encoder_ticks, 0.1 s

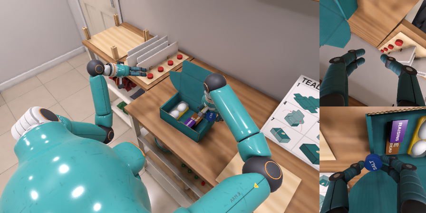R joints 83 37 -54 87 68 -97 -27, 549 -82 976, 22 0 -98, 4 100 1, 34, tips 0 -26 145, 12 25 146, -12 24 146. L joints 39 5 37 127 27 -105 -82, 517 315 1030, 82 -24 -52, -5 88 -48, 36, tips 0 27 145, 12 -25 147, -12 -26 147. Torso joints 478. Base. Camera 35 -267 1646, 47 45 -76, 66 -75 -4
2989,2473,1432,3038,2827,945,1743,34,0,-26,145,12,25,146,-12,24,146,2486,2100,2469,3496,2356,856,1115,36,0,27,145,12,-25,147,-12,-26,147,478,0,0,2048

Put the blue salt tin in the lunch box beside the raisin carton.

3019,2396,1414,2963,2806,961,1732,19,0,-18,143,12,19,145,-12,18,144,2486,2099,2469,3496,2357,856,1114,36,0,28,145,12,-25,146,-12,-26,147,478,0,0,2048
